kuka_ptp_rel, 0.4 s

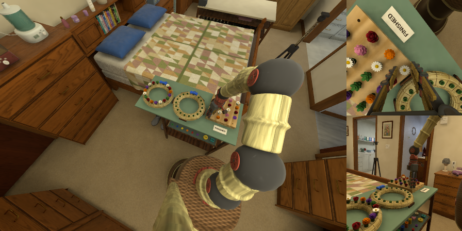R joints -2 20 34 98 0 29 -40, 546 19 864, -1 0 -100, -67 75 1, 42. Torso joints 246. Base. Camera 39 209 1717, 43 12 -89, 26 -97 0

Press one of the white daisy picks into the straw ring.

PTP_REL {A1 -0.08, A2 -0.10, A3 0.22, A4 0.16, A5 0.12, A6 -0.65, A7 -0.03}
GRIP(24.9)
